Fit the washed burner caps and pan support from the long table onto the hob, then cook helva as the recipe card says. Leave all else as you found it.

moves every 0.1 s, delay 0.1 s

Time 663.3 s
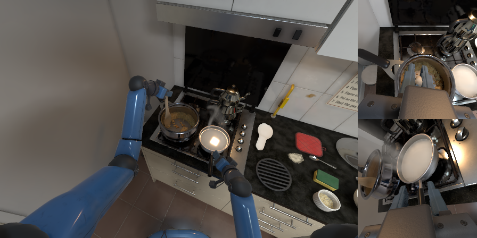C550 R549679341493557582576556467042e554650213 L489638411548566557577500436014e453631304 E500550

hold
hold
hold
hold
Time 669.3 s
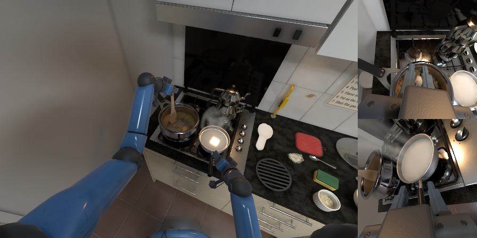C550 R549679341493557582576556467042e554650213 L494637416548566558577500436014e455628308 E500550

L490499479
L498500475
L506500472
L515500471
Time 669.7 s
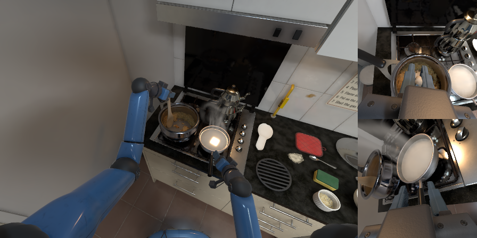C550 R550679341493557582576556467042e554650213 L493637405548566558577500436014e454635300 E500550

L522500472
L529500476
L532500482
L533499489
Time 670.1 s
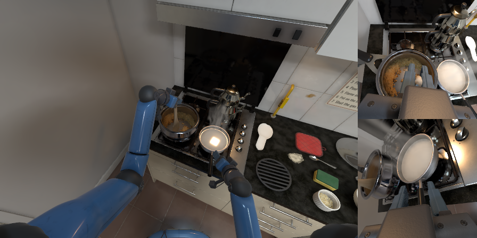C550 R549679341493557582576556467042e554650213 L506637394548566558577500436014e459639294 E500550

L533500496
L531500505
L527500512
L520499520
